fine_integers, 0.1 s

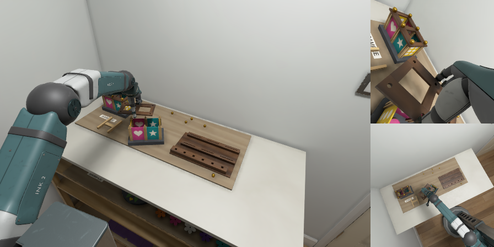R 198 -729 160, -8 -3 -100, 28 -96 0, 64, tips 15 -7 124, 15 99 125, 6 44 67. Base. Camera -271 -23 724, 24 -75 -62, -94 -33 4
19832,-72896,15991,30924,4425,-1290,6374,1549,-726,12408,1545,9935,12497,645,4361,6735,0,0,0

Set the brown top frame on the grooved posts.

19874,-72908,15985,30931,4401,-1323,4901,1548,-233,12544,1542,9420,12604,642,4359,6814,-5116,-119,508
